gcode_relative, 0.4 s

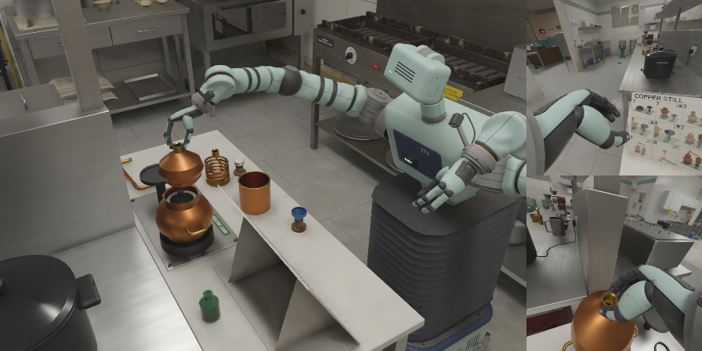R 808 -242 336, 38 42 -82, 74 -68 -1, 20, tips 12 22 104, 18 53 105, 3 54 105. L 500 314 380, 37 -53 -76, -82 -58 0, 27, tips 12 -20 104, 17 -59 105, 3 -60 105. Base. Camera 1125 823 927, -40 -74 -54, -87 49 -3

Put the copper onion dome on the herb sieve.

T1 G91 G1 X7.6 Y-13.0 Z-32.4 A0.2 B-0.2 C-2.1 S4.6
